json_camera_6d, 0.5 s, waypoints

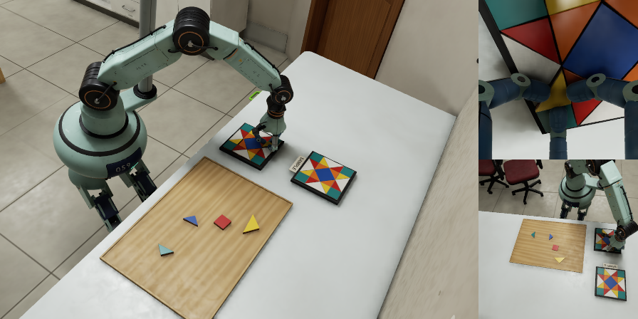R 108 -54 1479, -11 69 72, -21 -72 66, 18, tips 0 -17 132, 15 9 132, -15 9 132. Base. Camera 1036, 8 -69 -72
{"arm": {"position": [0.108, -0.054, 1.479], "rotation": [-0.972, 0.079, -0.221, -0.209, -0.723, 0.659], "gripper": 0.018, "thumb": [0.000, -0.017, 0.132], "index": [0.015, 0.009, 0.132], "middle": [-0.015, 0.009, 0.132]}, "base": [0.000, 0.000, 0.000]}

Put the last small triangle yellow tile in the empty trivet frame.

{"arm": {"position": [0.108, -0.054, 1.479], "rotation": [-0.972, 0.080, -0.221, -0.209, -0.722, 0.659], "gripper": 0.024, "thumb": [0.000, -0.020, 0.132], "index": [0.018, 0.011, 0.132], "middle": [-0.018, 0.011, 0.132]}, "base": [0.000, 0.000, 0.000]}
